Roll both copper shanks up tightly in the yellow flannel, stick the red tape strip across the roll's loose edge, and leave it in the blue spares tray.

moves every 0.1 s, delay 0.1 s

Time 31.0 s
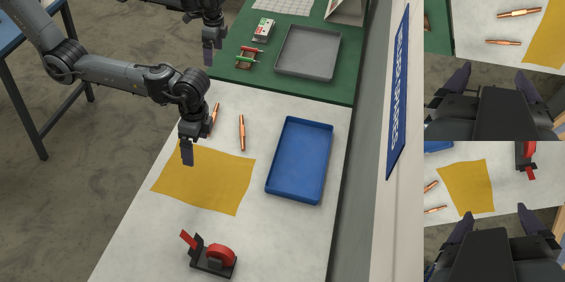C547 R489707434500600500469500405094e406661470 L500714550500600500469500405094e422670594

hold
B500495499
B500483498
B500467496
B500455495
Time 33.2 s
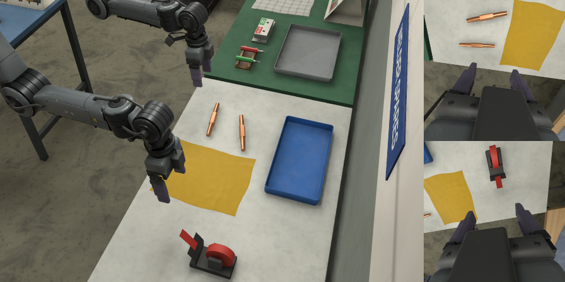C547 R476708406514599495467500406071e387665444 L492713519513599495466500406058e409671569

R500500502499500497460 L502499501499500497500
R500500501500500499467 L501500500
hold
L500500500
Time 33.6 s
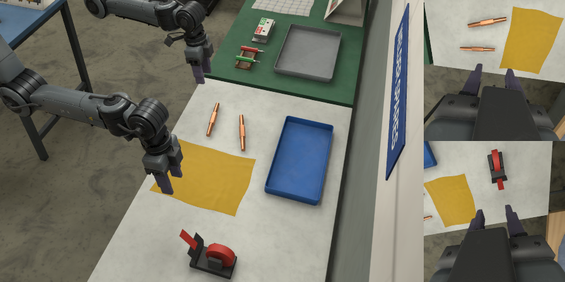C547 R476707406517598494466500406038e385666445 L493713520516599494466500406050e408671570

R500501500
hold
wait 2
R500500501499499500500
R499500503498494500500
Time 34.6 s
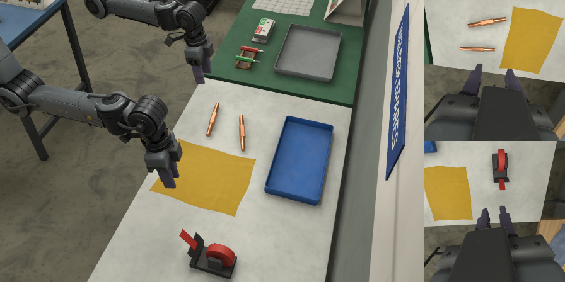C547 R476708410517598492489494401024e382667446 L493713520516599494466500406050e408671570

R494506526490454502500
R493505529489452502500
R492505530490454502500e480505506
R493505529492458502500e482505508
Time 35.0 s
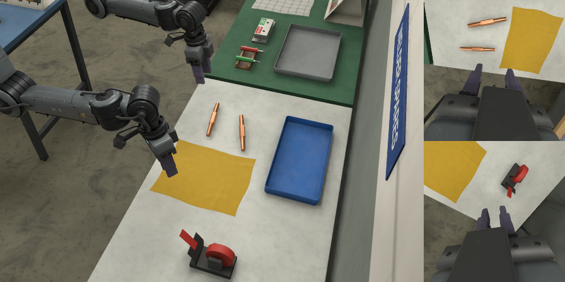C547 R473711422521597489561478424024e373670448 L493713520516599494466500406050e408671570

R493505526493464501500
R494502519494473501500
R496501512497484501500
R498501505499493500500
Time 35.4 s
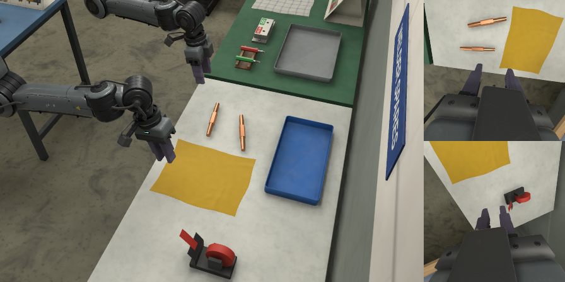C547 R470712433524597491590474464024e368671450 L493713520516599494466500406050e408671570

hold
hold
hold
hold
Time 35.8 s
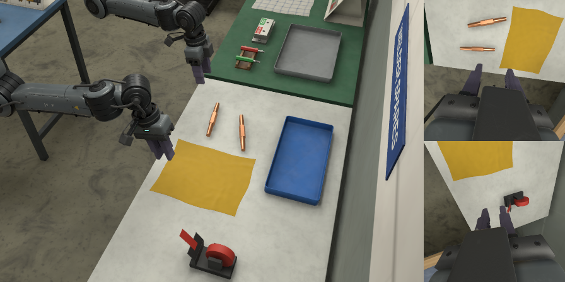C547 R469712433525597491591474468024e368671450 L493713520516599494466500406050e408671570

L500500501500501500500
L501500502501503500500
L502500503502507500500
L504499506502511500500
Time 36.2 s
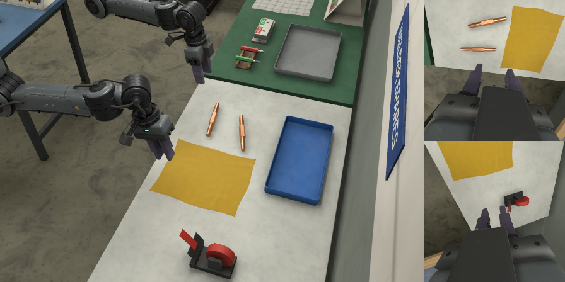C547 R469712433525597491591474467024e368671450 L493713521516599495461501408050e408671570

L504499508503515501500
L504499509504519501500
L505499511505522501500e506499501
L506499512505524502500e507499502
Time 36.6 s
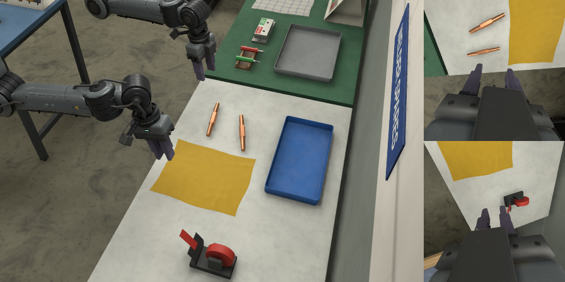C547 R469712433525597491591474467024e368671450 L495713524513599496441505420050e409671569

L506499513504526502500e506499499
L505499513504527502500e505499498
R500500500 L505499513504528502500e506499499
L505498513504529503500e506499499
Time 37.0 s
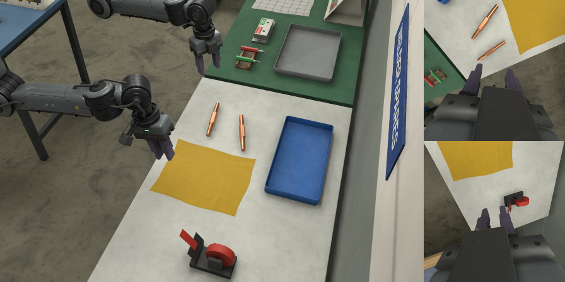C547 R469712433525597491591474467024e368671450 L497712530509600498414507450050e411671568

L504498513503528503500e506499498
L504498512502526503500e505499498
L503499511502524503500e505499499
L503499509502521502500e504499499
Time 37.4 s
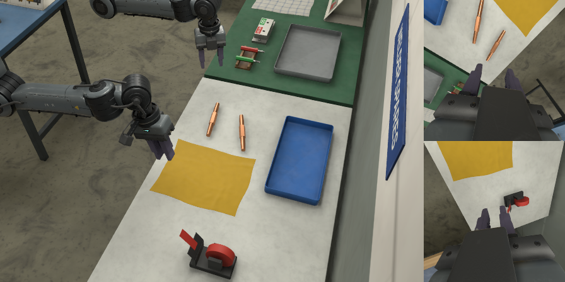C547 R469712433525597491591474467024e368671450 L499712535504600499401503490050e413670568

L502499508501518502500e503499499
L501499506500515502500e503499499
L501499504500511501500
L501500502500506501500
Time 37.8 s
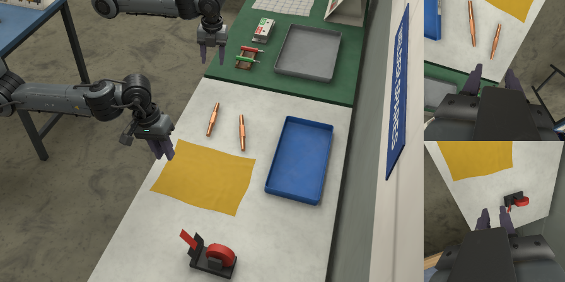C547 R469712433525597491591474467024e368671450 L500711539500600500402500518050e415670567

L500500501
hold
hold
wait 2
R500502500 L500502500
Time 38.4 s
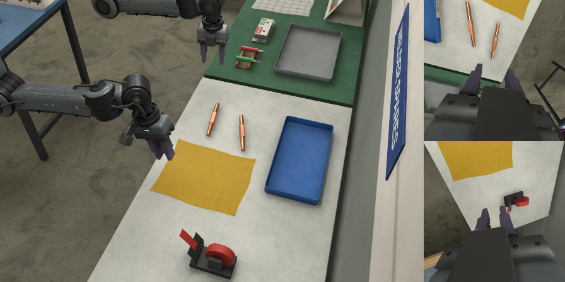C547 R469712433525597491591474467024e368671450 L500711539500600500402500519050e415670567

R500506500e501506500 L500506500e501506502
R500511500e501512501 L500511500e501512502
R500515500e500517501 L500515500e500517500
R500519501e500519500 L500519500e500519500
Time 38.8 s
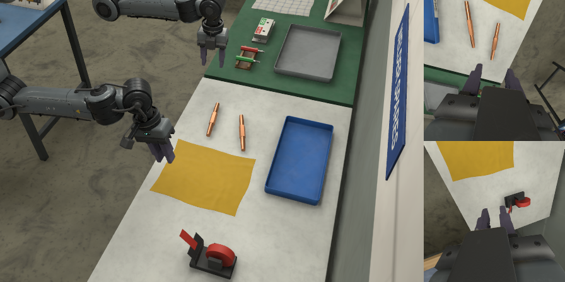C547 R469716433525597491591474467024e368674450 L500715539500600500402500519050e415673567

R500524500e500520499 L500524500e499520500
R500524499e499520498 L500525500e499520500
R500523500e499520499 L500523500e499520500
R500521500e500520500 L500520500e500520500
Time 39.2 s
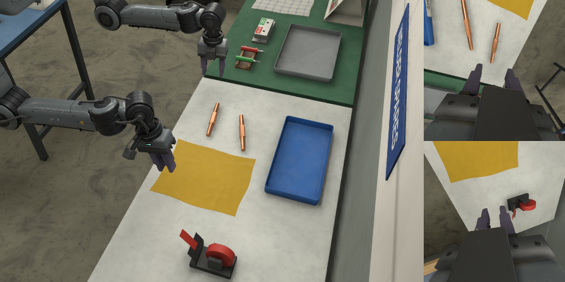C547 R469726433525597491591474467024e368682449 L500725539500600500402500519050e415681567

R500520500e500520500 L500520500e500520500
R500518500e501520501 L500518500e500520500
R500519500e500520501 L500519500e500520500
R500520500e500520500 L500521500e500520500
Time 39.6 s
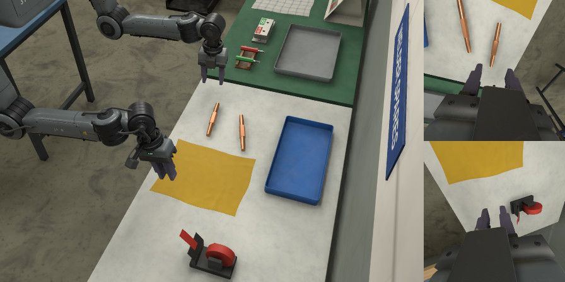C547 R469737433525597491591474467024e368693449 L500735539500600500402500519050e415692567

R500520500e500520500 L500520500e500520500
R500520500e500520500 L500520500e500520500
R500519501e500520501 L501519500e500520500
R500520500e500520500 L500520500e500520500
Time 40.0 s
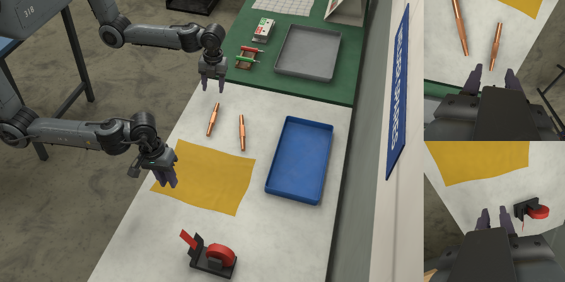C547 R469745433525597491591474467024e368700449 L500743539500600500402500519050e415699567

R500519500e501520500 L500519500e500520500
R500519500e501520500 L500519500e500520500
R500521500e500520500 L500520500e500520500
R500521500e500520501 L500520500e500520500
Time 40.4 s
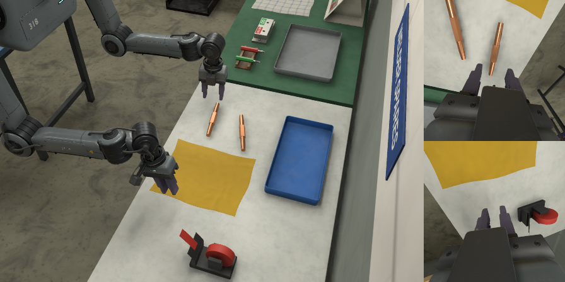C547 R469753433525597491591474467024e368709449 L500752539500600500402500519050e415708567

R500520500e500520501 L500520500e500520500
R500519500e500520501 L500519500e500520500
R500520500e500520500 L500520500e500520500
R500520500e501520500 L500521500e500520500
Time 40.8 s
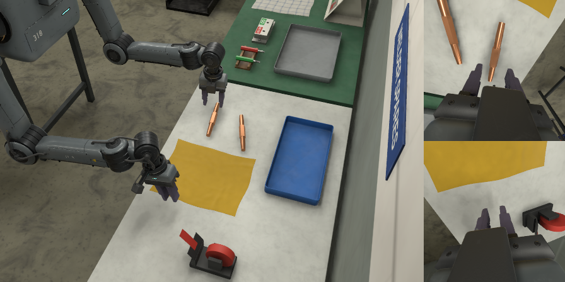C547 R469764433525597491591474467024e368720449 L500762539500600500402500519050e415719567

R500518500e501520501 L500519500e500520500
R500513500e501520503 L500513500e501520500
R500508500e501514503 L500508500e501514500
R500504500 Le500506500
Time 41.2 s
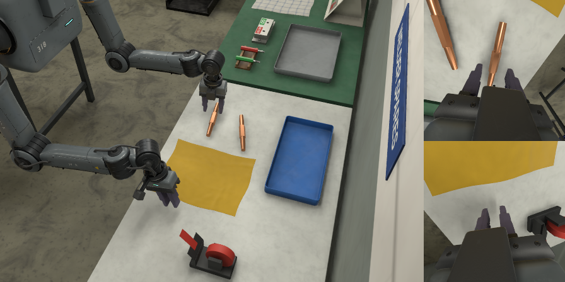C547 R469769433525597491591474467024e368727450 L500768539500600500402500519050e415726567

hold
hold
hold
L500505500
L500511500501501500500
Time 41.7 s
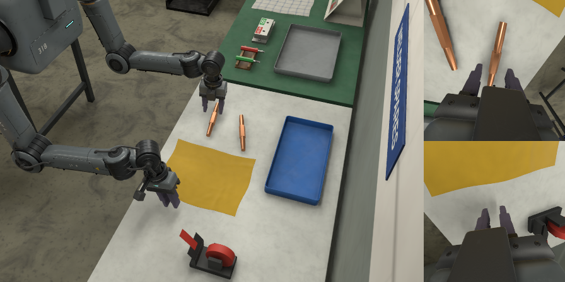C547 R469770433525597491591474467024e368729450 L500768539500600500402500519050e415728567

L500518500
L500522500
L499522500
L499518500
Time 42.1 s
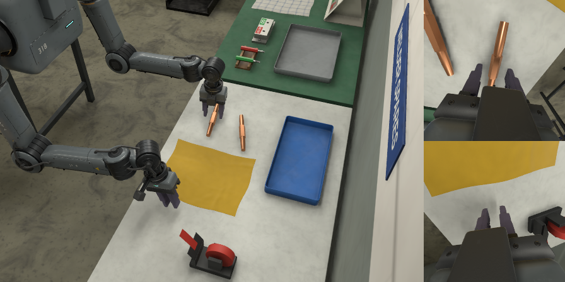C547 R469770433525597491591474467024e368729450 L500776539500600501402500520050e415728567

L500512501
L500507501
L500503500
hold
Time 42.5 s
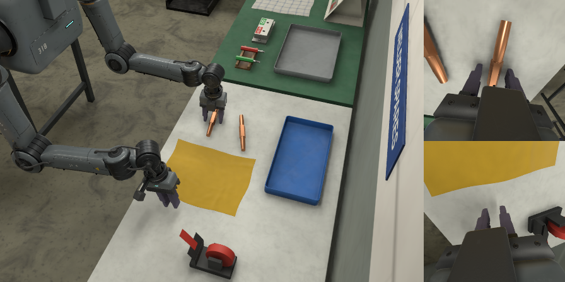C547 R469770433525597491591474467024e368729450 L500781539500600501402500520050e414728568

hold
L500500500500500499460
L500500500500500499460
L500500500500500500460
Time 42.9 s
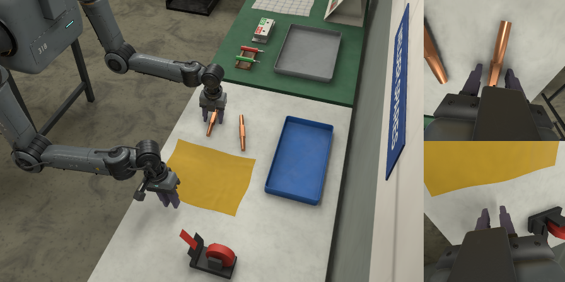C547 R469770433525597491591474467024e368729450 L500782539501600501402500520050e414728568

hold
L501500500500500500460
L500500500500500500467
hold
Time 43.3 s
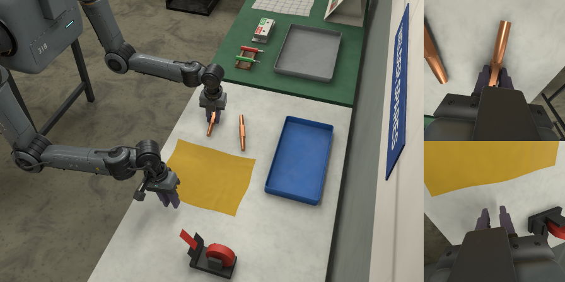C547 R469770433525597491591474467024e368729450 L500781539500600500402500520023e414728568

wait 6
L500494499
L499488497
L498478490500501500500e500499493
L495472481
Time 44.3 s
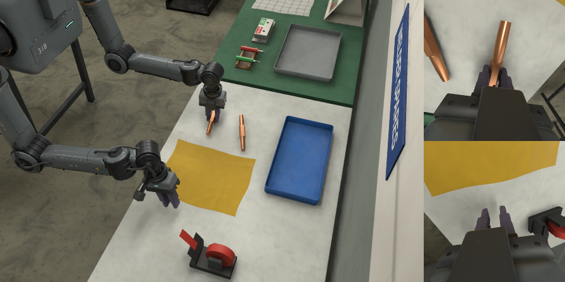C547 R469770433525597491591474467024e368729450 L499776537500600501402500521023e414728567

L492476470500502500500
L489486460500503500500
L487494454500503500500
L487498452499503500500
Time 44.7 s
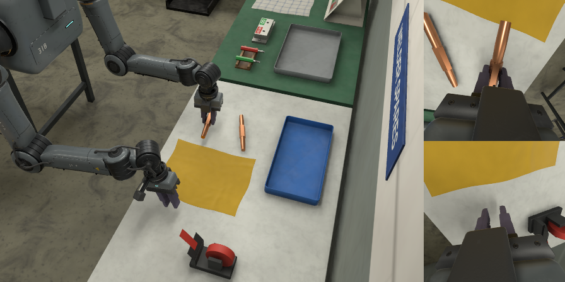C547 R469770433525597491591474467024e368729450 L496770523501600501403500524023e415727563

L487500452499504500500
L487500452500504500500
L486500451500503500500
L486500451499503500500
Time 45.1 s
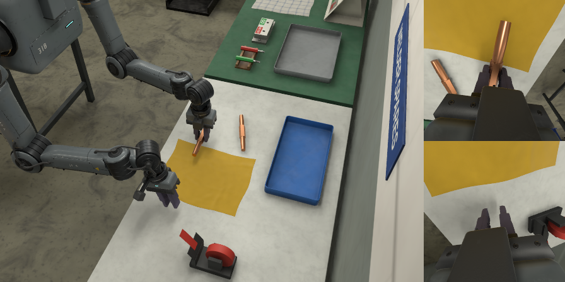C547 R469770433525597491591474467024e368729450 L489770499501600501404500529023e419725555

L486502453499504500500
L488504457500503500500
L491511466500502500500
L493517475
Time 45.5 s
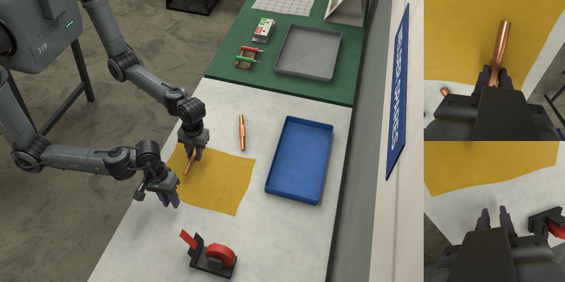C547 R469770433525597491591474467024e368729450 L484772482501600501406500533023e421722548

L495519486
L499517495
L501511500
L500506500500500500510
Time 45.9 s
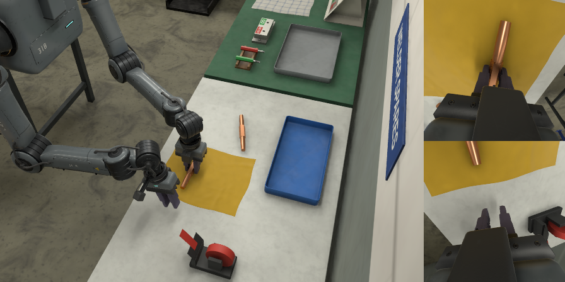C547 R469770433525597491591474467024e368729450 L483781476500600501406500534023e423720544

L500503500500500500507
hold
hold
hold
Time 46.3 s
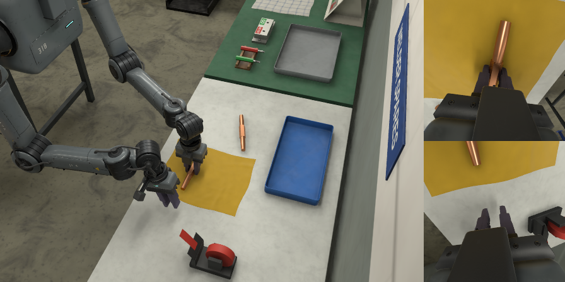C547 R469770433525597491591474467024e368728450 L483781476501600500406500534029e423720544

hold
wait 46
L500493500
L501485502
L507477507498499496500
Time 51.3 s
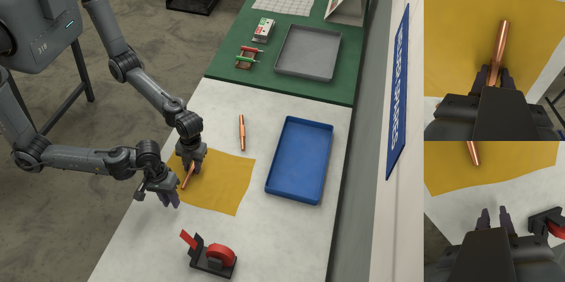C547 R469770433525597491591474467024e368729450 L483778477501600500406500534030e423720544

L515474514497497493520
L524478523498495493500
L531485530498493494500
L534493533499492498500
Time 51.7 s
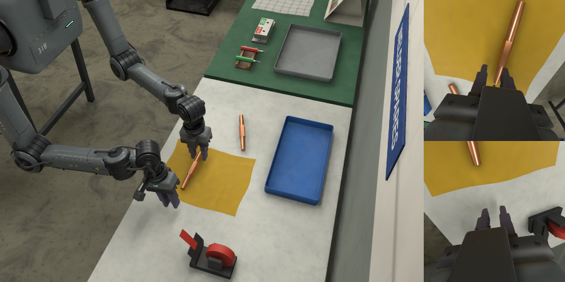C547 R469770433525597491591474467024e368729450 L493769486511599497404511527030e423723552

L535498535500492502500
L536500534501493503500
L536500534501493503500
L536500535501492503500
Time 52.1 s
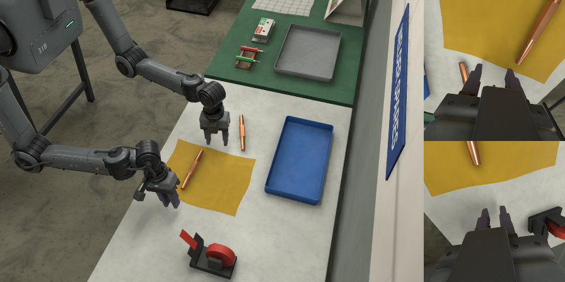C547 R469770433525597491591474467024e368729450 L506768500508600498402508517050e428721553

L536500535501492503500
L535500534501493504500
L532499532500493503500
L525499524500494502500
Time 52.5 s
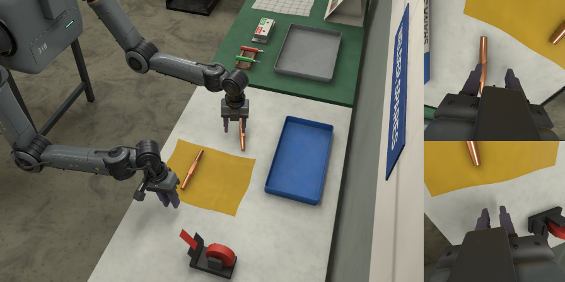C547 R470770433525597491591474467024e368729450 L524768517502600500400502504050e440715554

L516500516501496501500
L507500507
L502500502
L500501500500500500500
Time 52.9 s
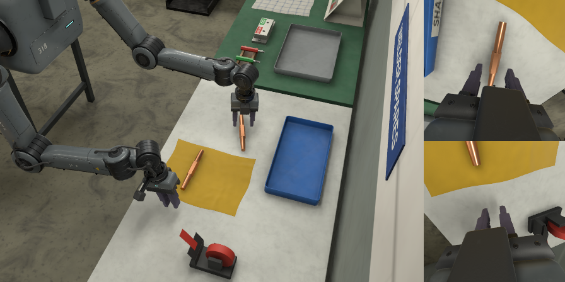C547 R469770433525597491591474467024e368729450 L528768521500600500400500500050e444713555

hold
hold
L500504500
L500510501
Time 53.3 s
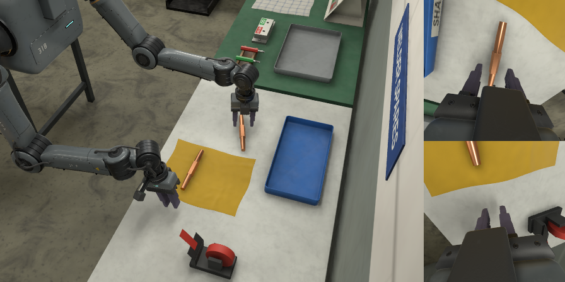C547 R469770433525597491591474467024e368729450 L528769521500600500400500500050e444713555

L499517501
L499522500
L500522500
L501518500
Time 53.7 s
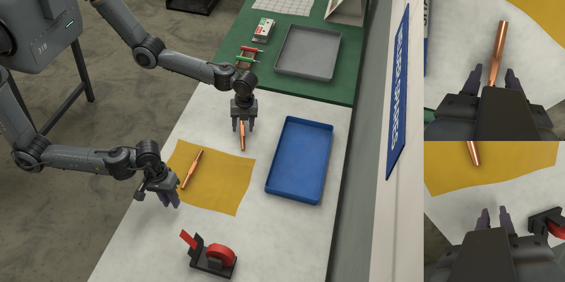C547 R469770433525597491591474467024e368729450 L528778521500600500400500500050e444713555

L500512500
L500506500
L500502500
hold
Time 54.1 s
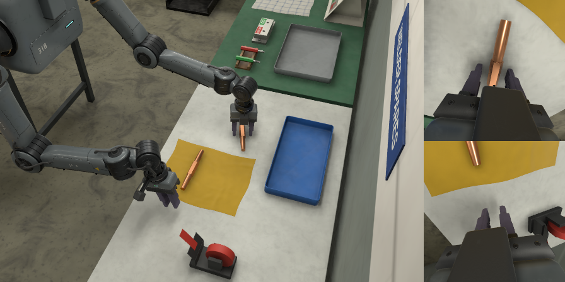C547 R469770433525597491591474467024e368729450 L528781522500600500400500500050e445712555

L500500500500500500460
L500500500500500500460
L500500500500500500460
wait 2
L500500500500500500461
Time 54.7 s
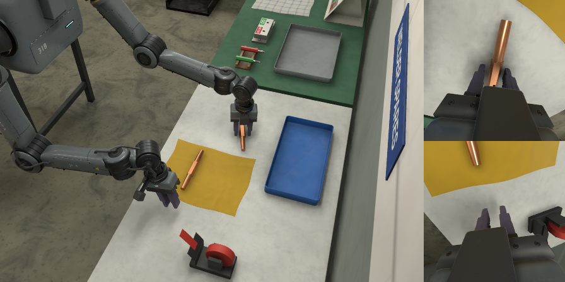C547 R469770433525597491591474467024e368729450 L528781522500600500400500500032e445712555

hold
hold
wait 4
L499494499
L497487498
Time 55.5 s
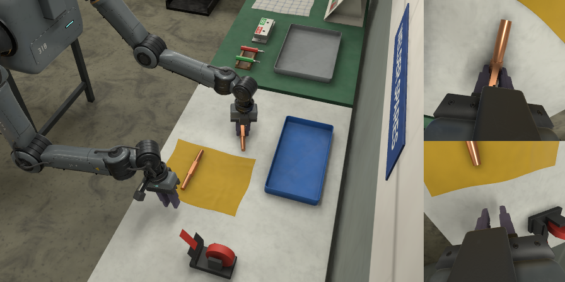C547 R469770433525597491591474467024e368729450 L527781522500600500400500500023e444713555

L492478493500501500500
L484472488500503500500
L474477480500506500500
L466487474500507501500
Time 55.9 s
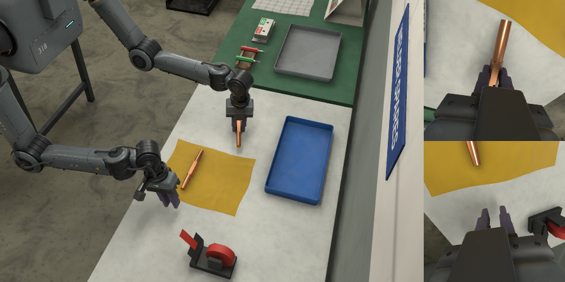C547 R469770433525597491591474467024e368729450 L522771518501600500400501504023e441715555

L461495470500507501500
L460498468500508500500
L459500468500508500500
L459501469500508500500
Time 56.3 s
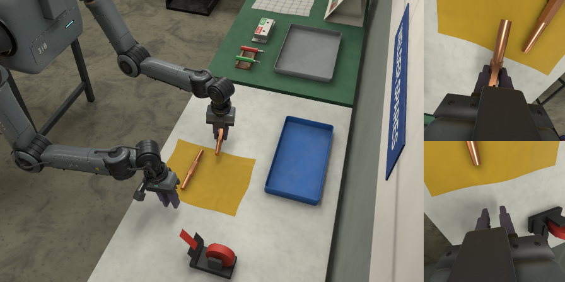C547 R469770433525597491591474467024e368729450 L505770504501600501401501516023e430720553

L459501468500508501500
L459501468500508501500
L460502469500508500500
L462504471500507500500
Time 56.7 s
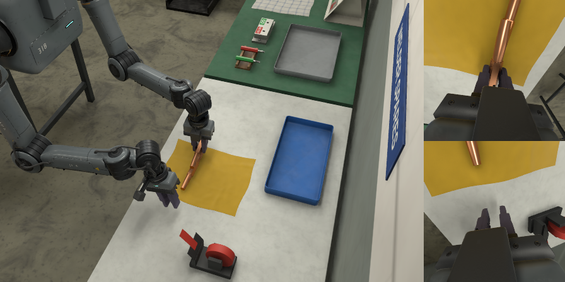C547 R469770433525597491591474467024e368729450 L484771488501600501404500529023e419723550

L470510477499505500500
L478516483499503500500
R501500500 L487520490
L495518496
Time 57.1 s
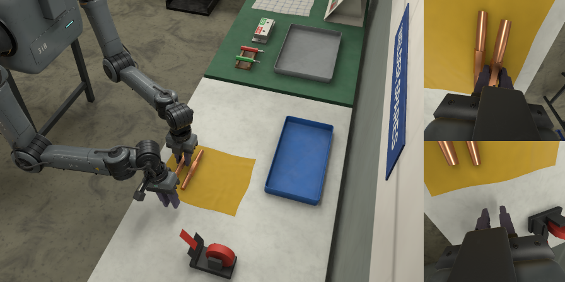C547 R469770433525597491591474467024e368729450 L474776480501600500406501534023e416724549

L500512499
L501507500500500500510
L501502500500500500507
hold
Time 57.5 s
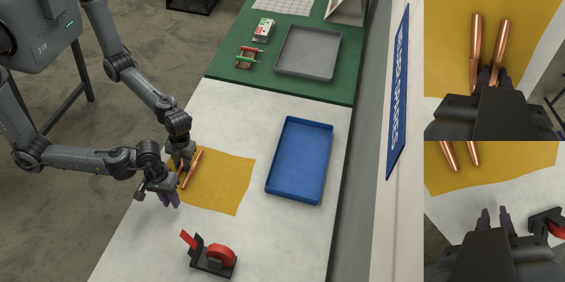C547 R469770433525597491591474467024e368728450 L474781479501600500406501534023e417724550

hold
hold
hold
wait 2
R497501507501500502500 L500494500
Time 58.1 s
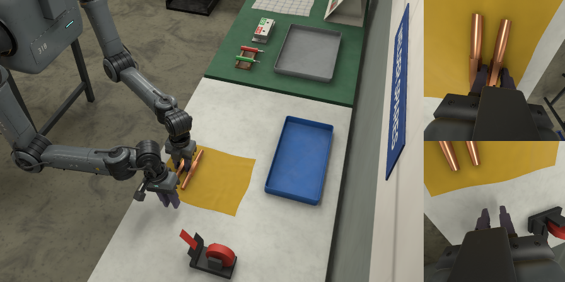C547 R469770433525597491591474467024e368728450 L474781480501600500406500534030e417724550

R494502516501500503500 L499488502
R490503529502500505500 L497483508
R485505538503500507500 L495483517500500500494
R484506543503500508500 L491488529
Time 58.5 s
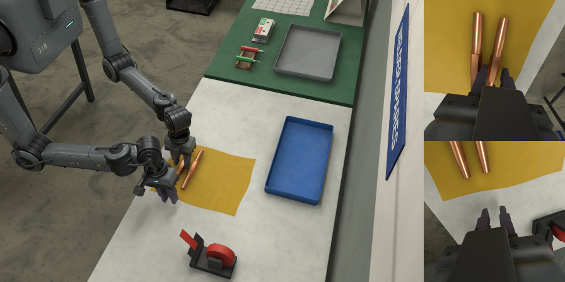C547 R467771440520598493592479467024e368729452 L473777481501600500406501534030e415725550

R483506544503500509500 L488496536
R483506544503500509500 L487504533
R484507542503500509500 L489510526
R488510532503500507500 L492514516
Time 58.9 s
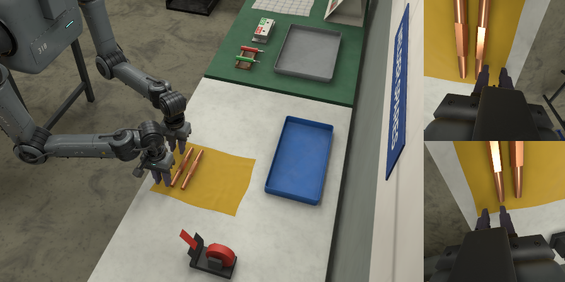C547 R459773459507600497594492466024e366729459 L468774495501600500406501534024e406728560

R492513521502500504500 L495514507
R496512510 L497510501
R499509502 L498505500
R500505500
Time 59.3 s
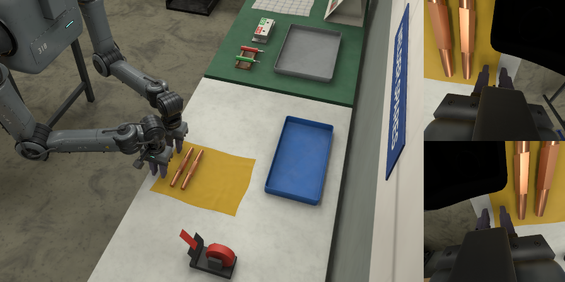C547 R455779470500600500594500466024e366729462 L466780499501600500406501534024e403729564

hold
hold
hold
R500501500 L500501499
R500503501 L499503500
